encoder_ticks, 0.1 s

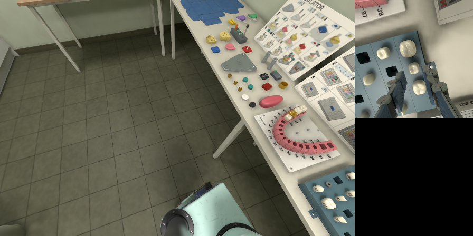R joints 23 40 18 83 -13 60 -80, 585 -114 98, 0 0 -100, 97 -23 0, 31. Torso joints 345. Base. Camera -47 193 614, 24 43 -87, 87 -49 0
2314,2500,2251,2988,1900,2730,1140,31,345,0,0,2048

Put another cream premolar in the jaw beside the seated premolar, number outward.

2313,2502,2249,2991,1898,2724,1143,31,345,0,0,2048
